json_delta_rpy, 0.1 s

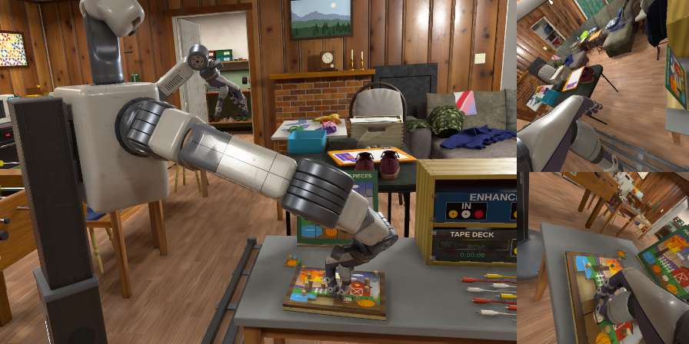R 453 -324 37, -1 2 -100, 6 100 2, 3, tips 16 37 125, 24 54 126, 6 55 125, -10 42 57, -21 41 52. L 551 296 446, 0 0 -100, -100 0 0, 96, tips 15 12 123, 21 -106 124, 4 -106 125, -13 -107 122, -28 -104 102. Base. Camera -242 -1014 611, 55 80 -25, 82 -57 -6

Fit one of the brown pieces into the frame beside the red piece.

{"right": {"position": {"x": 0.3, "y": -0.4, "z": -0.3}, "grip": 0.00}}
